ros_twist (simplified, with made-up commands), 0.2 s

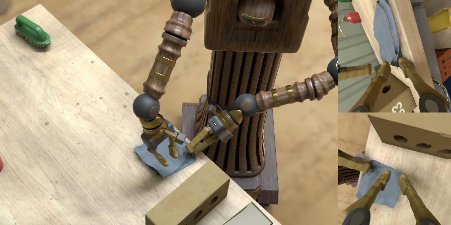R 591 -264 93, 16 29 -94, 72 -69 -9, 21. L 521 -191 32, 46 -73 -50, -26 42 -87, 21. Camera 1375 -229 1422, -58 -2 -82, -5 100 1

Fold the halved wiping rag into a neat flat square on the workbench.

right_twist: {linear: {x: 0.000, y: 0.000, z: 0.000}, angular: {x: 0.00, y: 0.00, z: 0.00}}
right_gripper: {position: 0.021}
left_twist: {linear: {x: -0.003, y: -0.014, z: -0.007}, angular: {x: 0.61, y: 0.38, z: -0.04}}
left_gripper: {position: 0.021}
